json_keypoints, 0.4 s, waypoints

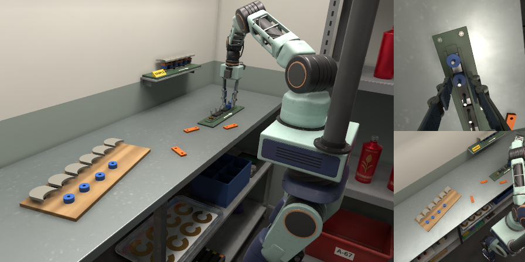R 483 -468 52, 0 0 -100, -100 0 0, 35. Base. Camera -156 963 531, 46 -80 -38, -86 -51 6
{"arm": {"points": [483.7, -467.9, 172.4, 510.7, -467.7, 52.3, 455.5, -468.0, 52.6]}, "base": [0.0, 0.0, 0.000]}

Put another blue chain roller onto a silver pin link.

{"arm": {"points": [485.5, -427.5, 210.7, 514.1, -427.4, 90.6, 455.9, -427.7, 90.8]}, "base": [0.0, -0.1, 0.000]}
